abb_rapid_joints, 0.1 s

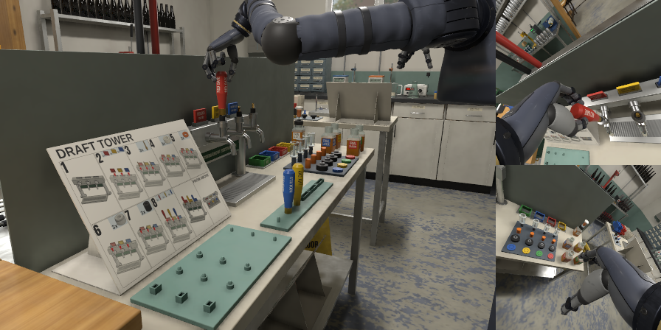R joints 111 94 -89 129 -99 78 -144, 420 -379 1226, 0 0 -100, 100 0 0, 96, tips 15 -12 123, 21 106 124, 4 106 125, -13 107 122, -28 104 102. L joints 75 52 -56 92 44 -101 68, 616 385 1196, 0 0 -100, -72 -69 0, 25, tips 16 -28 124, 24 -67 125, 6 -67 125, -10 -40 59, -21 -40 54. Torso joints 823. Base. Camera -282 1060 1233, 73 -63 -26, -65 -76 0
T_ROB_R: MoveAbsJ [111.0,93.7,-89.2,128.6,-98.7,77.6,-144.1], vmax, fine, tool0;
T_ROB_R: g_MoveTo 96.0;
T_ROB_R: Set_thumb [15.0,-12.0,123.1];
T_ROB_R: Set_index [21.1,105.6,124.2];
T_ROB_R: Set_middle [4.0,106.3,125.3];
T_ROB_R: Set_ring [-12.5,106.7,121.6];
T_ROB_R: Set_little [-28.1,104.4,102.2];
T_ROB_L: MoveAbsJ [75.2,51.8,-56.4,91.7,43.6,-101.2,68.4], vmax, fine, tool0;
T_ROB_L: g_MoveTo 24.6;
T_ROB_L: Set_thumb [16.4,-27.6,123.9];
T_ROB_L: Set_index [24.2,-66.9,125.0];
T_ROB_L: Set_middle [5.8,-67.4,125.4];
T_ROB_L: Set_ring [-9.6,-39.9,59.2];
T_ROB_L: Set_little [-21.0,-39.7,53.5];
Set_torso [822.9];
Set_base [0.0,0.0,0.0];

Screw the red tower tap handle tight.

T_ROB_R: MoveAbsJ [110.9,93.9,-89.4,128.7,-98.9,77.4,-144.1], vmax, fine, tool0;
T_ROB_L: MoveAbsJ [72.7,58.5,-54.2,94.1,54.1,-85.8,46.5], vmax, fine, tool0;
T_ROB_L: g_MoveTo 9.6;
T_ROB_L: Set_thumb [15.4,-41.6,119.9];
T_ROB_L: Set_index [23.0,-60.4,123.5];
T_ROB_L: Set_middle [5.8,-58.4,122.4];
T_ROB_L: Set_ring [-9.7,-41.0,56.9];
T_ROB_L: Set_little [-21.0,-40.6,52.2];
Set_torso [824.2];
Set_base [0.0,0.1,0.0];
